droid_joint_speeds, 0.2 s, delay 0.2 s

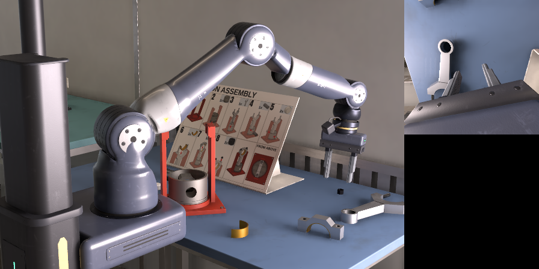R joints 20 65 45 0 76 143, 622 -205 95, -11 4 -99, -29 96 7, 51. Torso joints 523. Base. Camera -803 -1074 624, 70 67 -25, 69 -72 0

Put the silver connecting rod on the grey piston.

[0.17, 0.37, -0.65, 0.02, 0.09, 0.61, 0.53, 0.000, 0.000, 0.000, 0.00]
